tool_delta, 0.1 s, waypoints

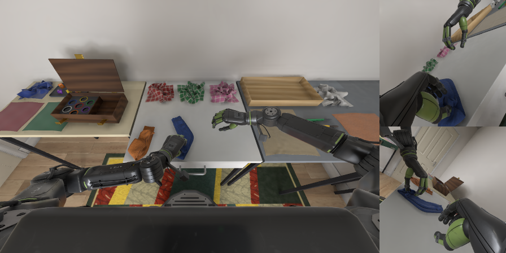R 138 511 351, -48 87 12, -85 -49 21, 24, tips 15 27 124, 21 66 125, 4 67 125, -13 67 122, -27 68 110. L -39 553 262, 14 94 31, -39 34 -86, 26, tips 15 -27 124, 21 -67 126, 4 -68 125, -13 -68 122, -27 -70 109. Base. Head 0 55. Camera 1363, 0 82 57, 100 0 0

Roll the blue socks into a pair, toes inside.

R500500499500500501501t500499500i500500500m500500500r500500500l500500500 L500498495500500500510t500507500i500496500m500496500r500496500l500496500 B500500500 E499500
